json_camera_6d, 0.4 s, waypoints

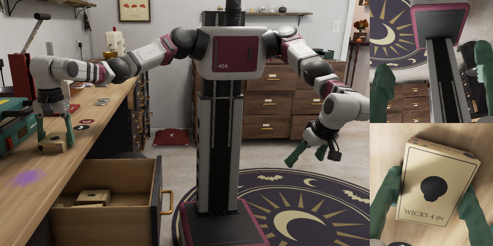R -374 50 891, 0 95 31, -100 1 -2, 67. L 361 108 919, -15 71 69, -93 13 -34, 100. Camera 578, 0 -95 -31
{"right": {"position": [-0.374, 0.050, 0.891], "rotation": [0.024, 0.309, -0.951, -1.000, 0.008, -0.023], "gripper": 0.067}, "left": {"position": [0.361, 0.108, 0.919], "rotation": [0.332, 0.695, -0.638, -0.931, 0.134, -0.338], "gripper": 0.100}}

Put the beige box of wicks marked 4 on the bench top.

{"right": {"position": [-0.374, 0.052, 0.891], "rotation": [0.024, 0.310, -0.950, -1.000, 0.008, -0.023], "gripper": 0.084}, "left": {"position": [0.360, 0.108, 0.919], "rotation": [0.332, 0.695, -0.638, -0.931, 0.135, -0.338], "gripper": 0.100}}
